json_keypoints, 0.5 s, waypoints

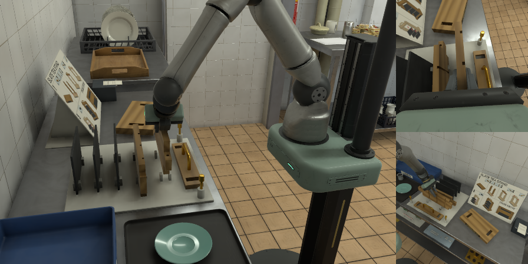R 514 -68 149, -1 -62 -78, -100 5 -3, 18. Base. Camera 671 949 650, -24 -86 -45, -97 25 2
{"arm": {"points": [515.5, 7.2, 242.9, 533.4, -68.6, 149.7, 495.6, -66.7, 148.5]}, "base": [0.0, 0.0, 0.000]}

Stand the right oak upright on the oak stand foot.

{"arm": {"points": [496.0, -60.1, 295.6, 513.4, -122.1, 193.8, 494.3, -116.9, 189.4]}, "base": [-0.2, 0.0, 0.000]}
